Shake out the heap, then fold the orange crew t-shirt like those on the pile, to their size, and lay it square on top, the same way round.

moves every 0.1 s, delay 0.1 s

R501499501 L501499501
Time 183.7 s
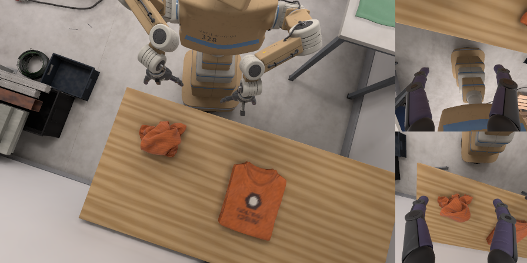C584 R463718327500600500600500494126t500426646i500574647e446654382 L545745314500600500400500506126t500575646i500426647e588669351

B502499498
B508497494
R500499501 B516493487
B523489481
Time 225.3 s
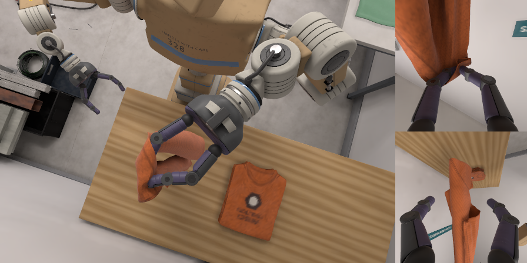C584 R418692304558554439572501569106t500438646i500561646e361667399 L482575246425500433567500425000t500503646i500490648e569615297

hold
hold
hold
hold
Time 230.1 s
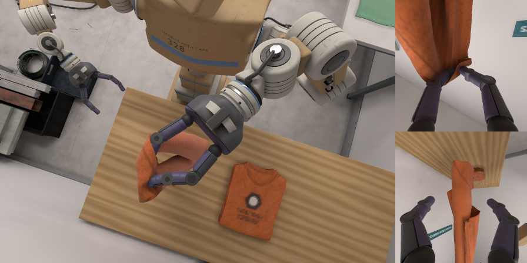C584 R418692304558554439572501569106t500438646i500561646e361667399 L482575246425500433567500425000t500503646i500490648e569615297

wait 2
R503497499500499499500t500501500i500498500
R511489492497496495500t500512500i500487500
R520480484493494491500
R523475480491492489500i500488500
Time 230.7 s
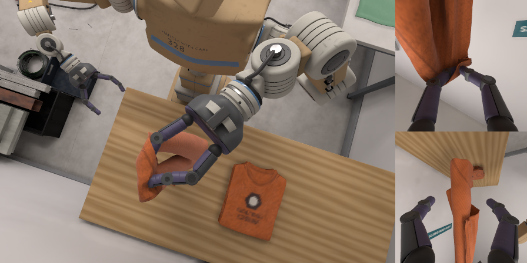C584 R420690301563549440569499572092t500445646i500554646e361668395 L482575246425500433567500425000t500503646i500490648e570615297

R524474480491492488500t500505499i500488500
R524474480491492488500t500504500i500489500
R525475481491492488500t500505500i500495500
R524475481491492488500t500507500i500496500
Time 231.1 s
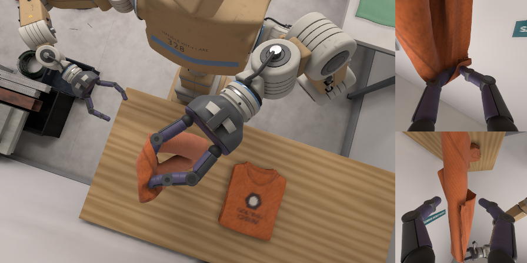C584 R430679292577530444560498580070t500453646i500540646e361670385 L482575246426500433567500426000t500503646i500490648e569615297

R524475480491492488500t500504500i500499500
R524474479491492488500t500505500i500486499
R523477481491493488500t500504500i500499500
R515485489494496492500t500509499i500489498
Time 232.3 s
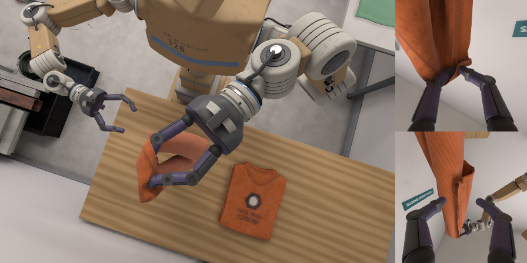C584 R443665281588503454547500589059t500462646i500538647e364676369 L482575246425500433567500425000t500503646i500490648e570615297

R502499502
hold
hold
hold
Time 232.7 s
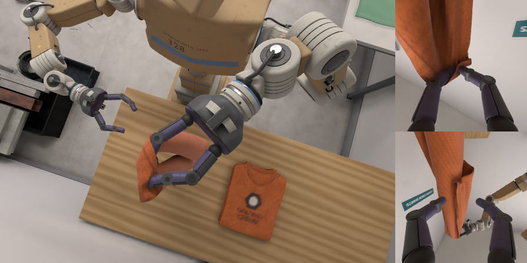C584 R443666282588503453547500588059t500462646i500538647e364676370 L482575246425500433567500425000t500503646i500490648e570615297

hold
R510497494
R519496486e507496479
R523496482e510497473
R522496481e511498474
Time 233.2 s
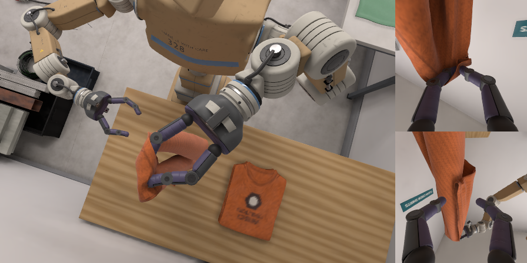C584 R449665276589503454546500589059t500462646i500538647e366675362 L482575246425500433567500425000t500503646i500490648e569615297

R522496483
R521496485
R513496491
hold
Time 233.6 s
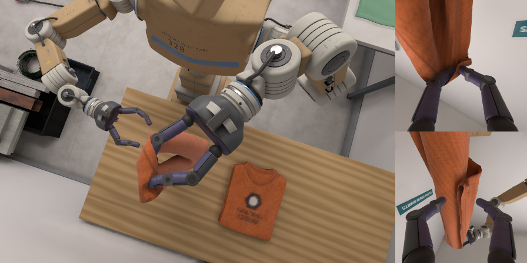C584 R456664270589503454546500589059t500462646i500538647e370674354 L483575246425500433567500425000t500503646i500490648e569615297

hold
hold
hold
hold
R501499500
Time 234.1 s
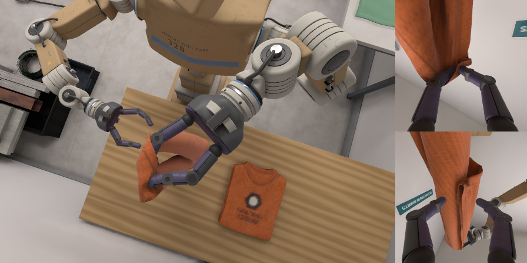C584 R456664270588503453547500589059t500462646i500538647e370674354 L483575246425500433567500425000t500503646i500490648e569615297

hold
hold
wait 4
R509499498
R517500495
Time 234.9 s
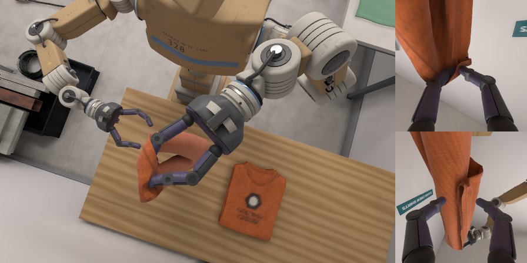C584 R456664269588503453547500588059t500462646i500538647e371674353 L483575246425500433567500425000t500503646i500490648e569615297

R521500493
R522500493
R522500493
R519500494
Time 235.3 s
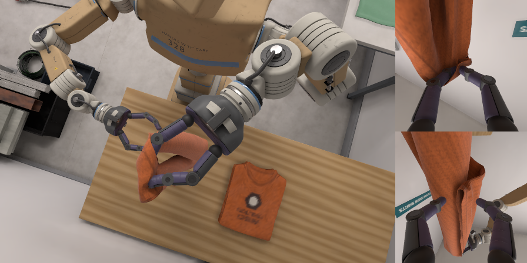C584 R465664266589503454546500589059t500462646i500538647e375675346 L483575246426500433567500426000t500503646i500490648e569615297

R512499497
hold
hold
hold
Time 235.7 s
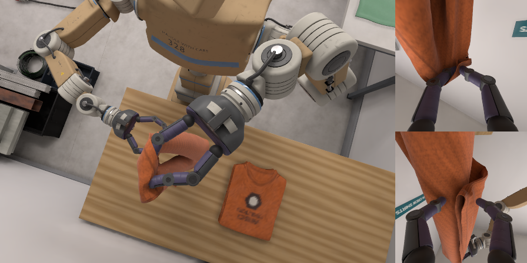C584 R469665264588503453547500589059t500462646i500538647e377675344 L483575246425500433567500425000t500503646i500490648e569615297

hold
hold
Rt500504500i500496500
Rt500505500i500495500
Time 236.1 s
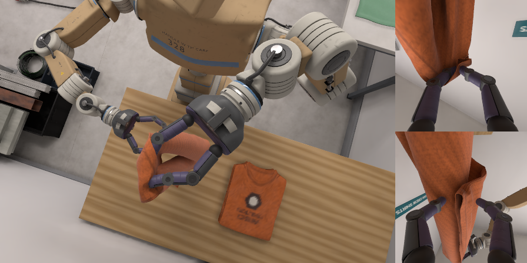C584 R469665264588503453547500588059t500462646i500538647e377675344 L483575246425500433567500425000t500503646i500490648e569615297

Rt500505500i500495500
Rt500505500i500495500
Rt500505500i500495500
Rt500505500i500495500
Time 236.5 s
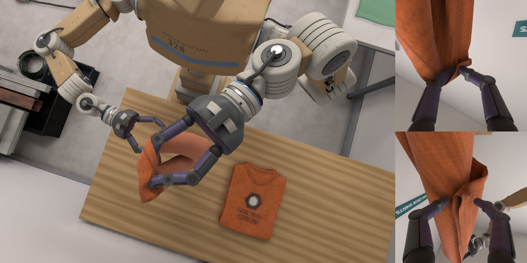C584 R469665264588503453547500588047t500468646i500532647e377675344 L483575246425500433567500425000t500503646i500490648e569615297

Rt500505500i500495500
Rt500505500i500494500
Rt500505500i500494500
Rt500505500i500494500
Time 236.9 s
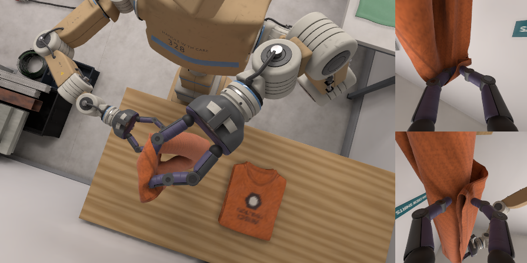C584 R469665264588503453547500588034t500475646i500526647e377675345 L483575246425500433567500425000t500503646i500490648e569615297

Rt500505500i500494500
Rt500505500i500494500
Rt500505500i500494500
Rt500505500i500494500
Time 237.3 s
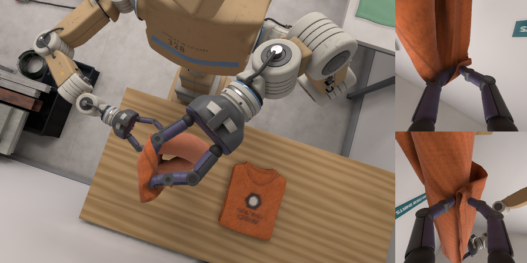C584 R469665264588503453547500588021t500481646i500519647e377675344 L483575246425500433567500425000t500503646i500490648e569615297

Rt500505500i500494500
Rt500505500i500494500
Rt500505500i500494500
Rt500505500i500494500
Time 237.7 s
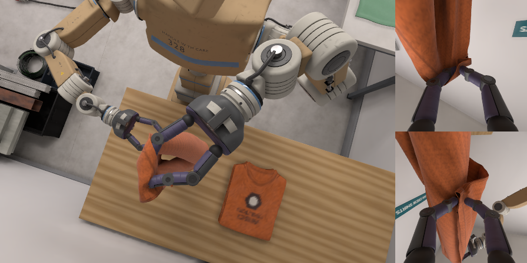C584 R469665264588503453547500588008t500487646i500512647e377675344 L483575246425500433567500425000t500503646i500490648e569615297

Rt500505500i500494500
Rt500505500i500494500
Rt500506500i500493499
Rt500507499i500492498
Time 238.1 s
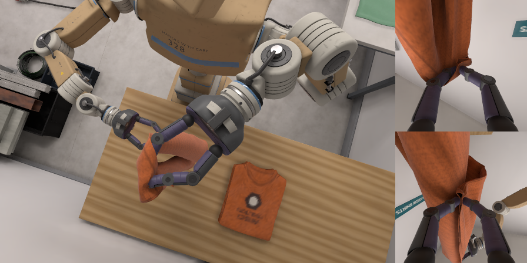C584 R469665264588503453547500588001t500491647i500508648e377675344 L483575246425500433567500425000t500503646i500490648e569615297

Rt500507497i500490496
Rt500519490i500472485
Rt500529482i500458471
Rt500533478i500453464
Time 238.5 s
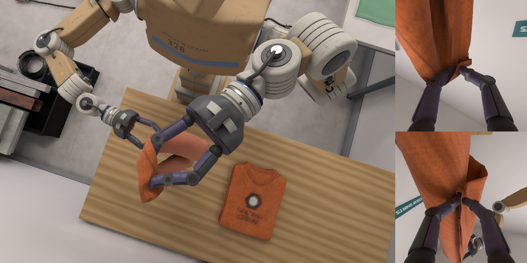C584 R469665264588503453547500588000t500492648i500508649e377675344 L483575246425500433567500425000t500503646i500490648e569615297

hold
hold
hold
hold
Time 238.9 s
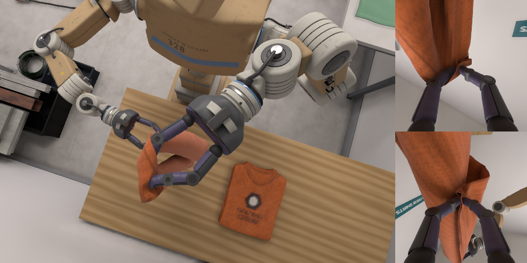C584 R469665264588503453547500588000t500492647i500508648e377675344 L483575246425500433567500425000t500503646i500490648e569615297

hold
hold
hold
hold
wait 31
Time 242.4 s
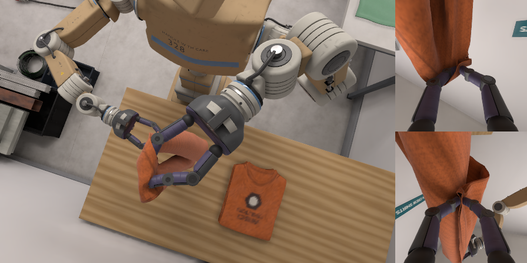C584 R469665264588503453547500588000t500492647i500508648e377675344 L483575246425500433567500425000t500503646i500490648e569615297

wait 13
R491493503497504505500 L505504501497499495500
R481486505494508510500 L509508499493498490500
R477483507492510512500 L511509500491498487500
R478483507492510511500 L511510500492498487500
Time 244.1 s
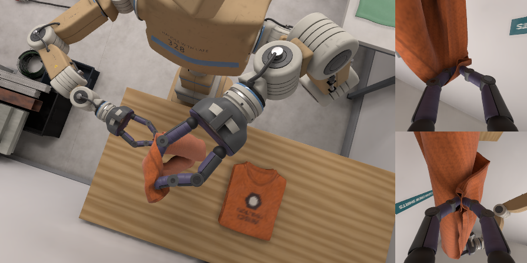C584 R462661265583509445554512583000t500492647i500508648e373670349 L485579245427503432567486427000t500503646i500490648e572615297

R477483506492510512500 L511511499492497487500
R477484506493510512500 L510510498492497487500
R477484506492510512500 L511510498492498487500
R479485506492510512500 L511510499492498488500
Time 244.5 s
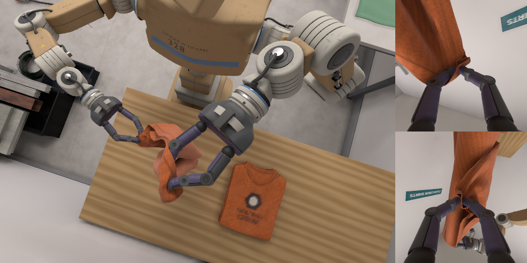C584 R451654267572515432562531572000t500492647i500507648e369662357 L490584244431508428565464433000t500503646i500490648e575615298

R479484506493510512500 L511510499492498487500
R479484506493510511500 L511510499492498487500
R478483506492510512500 L511510499492498487500
R478484506492510512500 L510510498492498487500e508499502
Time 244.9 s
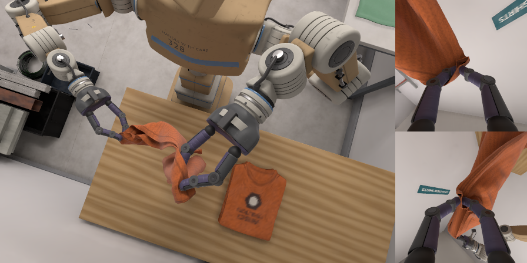C584 R441648269558518420565549558000t500492647i500507648e367657363 L494589243435512425558445441000t500503645i500490648e578616298

R478484506493510512500 L510510498491498487500e510497505
R480484506493510512500 L510510499492498487500
R484481503495509514500 L510510500493499487500
R489478500498508515500 L508510500494500486500
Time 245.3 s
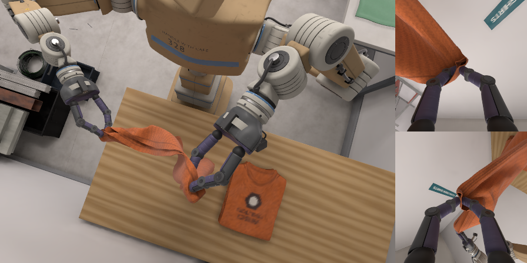C584 R432642270543519412561566544000t500492647i500507648e367651367 L497594242439514422547428450000t500502645i500490649e582615300

R493477499500507516500e513468494 L507511499495500486500
R493476499500507517500 L506511498495500486500e501496505
R492476499500508517500 L506510499495500486500e503495508
R492476500500508517500 L507509501495500486500
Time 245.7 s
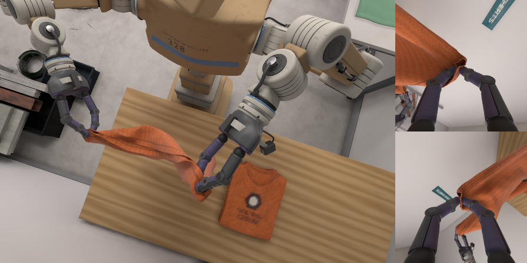C584 R427632269528527408548579538000t500492647i500507648e372638365 L500599241443521421531416456000t500502645i500489649e583614302

R493476501500507517500 L507509501495500486500
R493476500500507517500 L506510500495500486500
R492477499499508517500 L506510500495500486500
R492477499499508517500e522472501 L506510500495500486500e500497505
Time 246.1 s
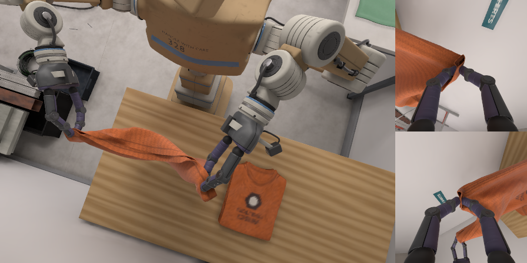C584 R423623269511532406530589534000t500492647i500507648e381626364 L502604240448526419512408463000t500502645i500489649e583613303

R493477499500508516500e524471506 L506510500495500486500e502495508
R492476500500508516500i500455465e525472507 L506510500494500486500e501496506
R492477500499507517500e525476506 L506509500495500486500i500547464
R492479500499507516500e523481503 L505509500495500487500
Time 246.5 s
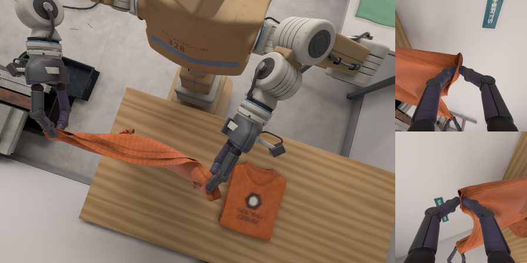C584 R419614268493532406511594532000t500492647i500507648e391615367 L505609239453530417493405470000t500502645i500489649e584611306

R495486500499505510500e515489500 L503505500497500492500
L502502501
hold
hold
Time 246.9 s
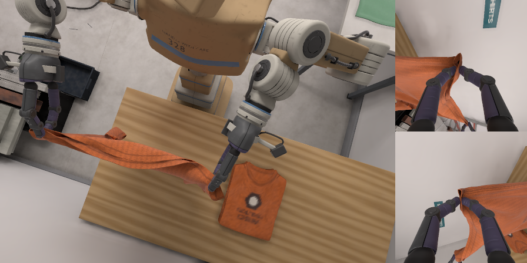C584 R417610267487531406504595531000t500492647i500507648e395612367 L506611239456531416486405473000t500502645i500489649e584611306

hold
hold
R501498503
hold
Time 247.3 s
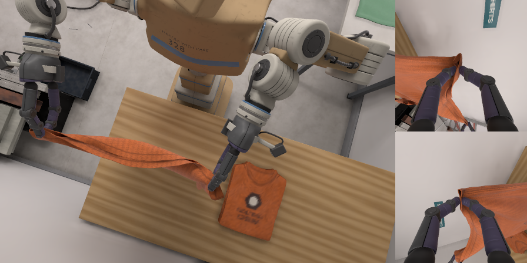C584 R417610268486531406504595531000t500492647i500507648e395612368 L506610239456531416486405473000t500502645i500489649e584611306

hold
hold
hold
hold
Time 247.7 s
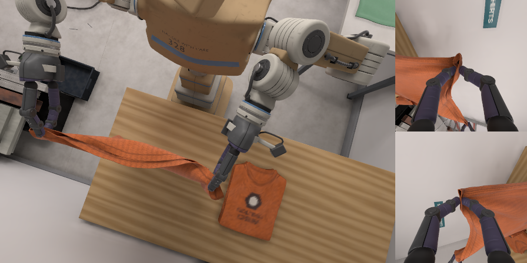C584 R417610268487531406504595531000t500492647i500507648e395612368 L506610239456531416486405473000t500502645i500489649e584611306

hold
hold
hold
hold
